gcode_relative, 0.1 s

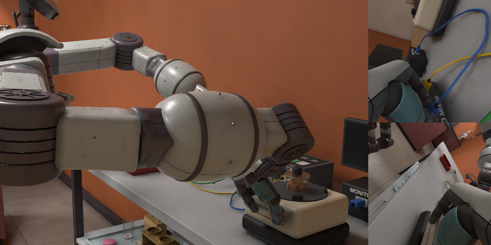R 459 -615 89, 43 2 -90, 2 100 3, 30, tips 22 23 153, 22 93 155, 9 54 93. L 766 -315 62, 62 -8 -78, 3 100 -7, 4, tips 22 -41 152, 25 -76 154, 9 -56 79. Base. Camera -203 -1279 462, 55 81 -19, 83 -56 0

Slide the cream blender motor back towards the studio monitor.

T1 G91 G1 X0.0 Y0.0 Z0.0 A0.0 B0.0 C0.0 S30.5
T2 G91 G1 X-3.8 Y-0.2 Z1.0 A0.0 B0.0 C0.0 S0.0
